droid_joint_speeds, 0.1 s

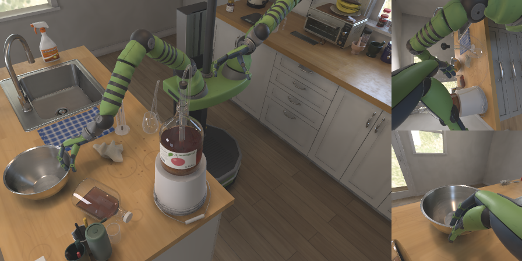R joints 68 23 -2 91 -98 29 152, 264 -983 113, 29 -44 -85, -66 -73 15, 14, tips 13 23 147, 23 51 143, 6 53 144. L joints 6 23 65 120 8 18 -109, 379 -199 340, 54 -54 -64, 71 71 0, 118, tips 15 35 137, 23 -120 138, 6 -120 138. Torso joints 493. Camera 1195 -1095 1125, -55 47 -69, 61 79 5

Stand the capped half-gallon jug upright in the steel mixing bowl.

[0.00, 0.00, 0.00, 0.00, 0.00, 0.00, 0.00, 0.87, -0.001, -0.027, 0.000, 0.004, 0.022, 0.006, -0.002, 0.018, 0.003, 0.00, 0.00, 0.00, 0.00, 0.00, 0.00, 0.00, 0.00, 0.000, 0.000, 0.000, 0.000, 0.000, 0.000, 0.000, 0.000, 0.000, 0.000]
